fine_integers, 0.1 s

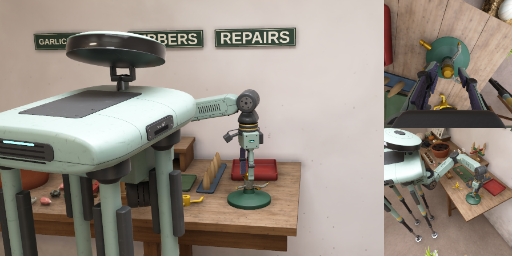R 614 -177 106, 0 0 -100, -84 -55 0, 46. Base. Camera -980 -735 720, 87 42 -26, 42 -91 -4
61410,-17689,10620,-27601,14957,39,4643,0,0,0

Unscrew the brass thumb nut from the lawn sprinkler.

61413,-17682,10180,-27615,14954,29,4642,-18,-4,-1
